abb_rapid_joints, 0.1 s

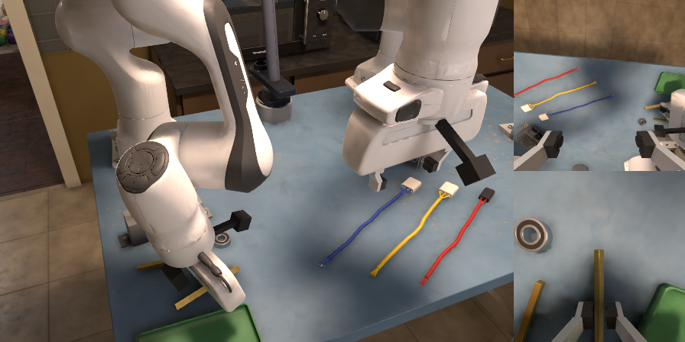R joints -4 21 2 146 39 22 -143, 472 -375 26, -6 25 -97, 97 24 0, 14. L joints 38 35 5 80 -3 65 43, 598 -119 252, 0 0 -100, 0 -100 0, 80. Camera 927 -505 609, -71 35 -61, 44 90 0
T_ROB_R: MoveAbsJ [-4.4,21.1,2.2,145.8,39.2,21.9,-143.4], vmax, fine, tool0;
T_ROB_R: g_MoveTo 13.9;
T_ROB_L: MoveAbsJ [37.7,35.3,5.3,79.5,-3.4,65.3,43.4], vmax, fine, tool0;
T_ROB_L: g_MoveTo 80.0;

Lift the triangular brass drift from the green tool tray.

T_ROB_R: MoveAbsJ [-4.8,22.4,2.8,145.4,39.9,21.0,-144.4], vmax, fine, tool0;
